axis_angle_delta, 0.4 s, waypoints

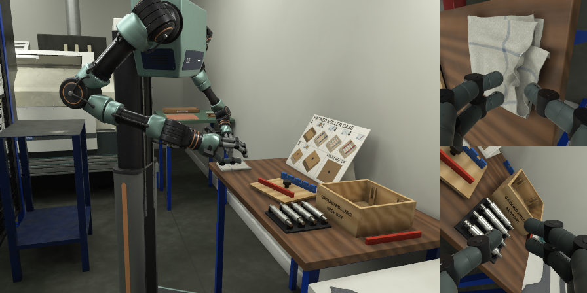R 327 -148 225, 84 41 -36, 51 -34 79, 22, tips 0 -20 145, 12 19 146, -12 19 146. L 174 503 62, 28 -58 -77, -34 68 -64, 20, tips 0 20 145, 12 -19 146, -12 -17 147. Base. Camera 476 -1208 525, -19 95 -24, 98 21 3

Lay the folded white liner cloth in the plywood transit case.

right position: 0.1 0.0 0.0; rotation: 0.48 0.88 -0.07 0.1; gripper: 2.2; thumb: 0.0 0.0 0.0; index: 0.0 0.0 0.0; middle: 0.0 0.0 0.0
left position: 5.2 -9.0 0.2; rotation: 0.89 0.46 -0.02 26.9; gripper: 3.4; thumb: 0.0 0.7 0.0; index: 0.0 -0.6 0.0; middle: 0.0 -0.8 0.0
base: 0.0 0.0 0.0
